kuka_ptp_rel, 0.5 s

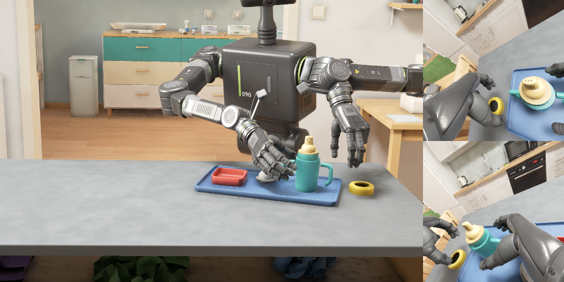R joints 85 -10 -87 66 -125 23 -85, 504 348 74, -27 84 -47, 95 30 0, 90, tips 15 -6 125, 21 99 125, 4 99 125, -13 99 122, -28 97 106. L joints 129 82 -113 121 60 -95 90, 436 456 92, 0 0 -100, -57 -82 0, 72, tips 15 -3 124, 24 -90 125, 7 -90 126, -10 -41 63, -22 -40 56. Torso joints 188. Base. Camera 1924 1037 530, -81 -54 -25, -56 83 2

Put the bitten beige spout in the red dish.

R: PTP_REL {A1 7.31, A2 11.59, A3 1.66, A4 10.38, A5 12.41, A6 2.92, A7 -5.72}
R: SET_little({little_x -0.1, little_y 2.0, little_z -1.1})
L: PTP_REL {A1 5.11, A2 -13.62, A3 2.44, A4 -6.50, A5 9.41, A6 -0.97, A7 -2.73}
L: GRIP(71.9)
L: SET_thumb({thumb_x -0.1, thumb_y -1.8, thumb_z 0.0})
L: SET_index({index_x -1.0, index_y 0.2, index_z 0.0})
L: SET_ring({ring_x 0.1, ring_y -0.1, ring_z 0.9})
L: SET_little({little_x -0.1, little_y 0.0, little_z 2.1})
